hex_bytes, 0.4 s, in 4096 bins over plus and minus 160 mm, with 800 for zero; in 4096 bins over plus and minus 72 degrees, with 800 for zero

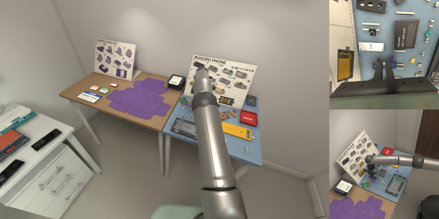R 219 648 731, 0 100 1, -27 1 -96, 8. Base. Camera 690, 0 70 71, 100 0 0

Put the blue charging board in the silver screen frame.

7FF8007E2800800800F3B800800800
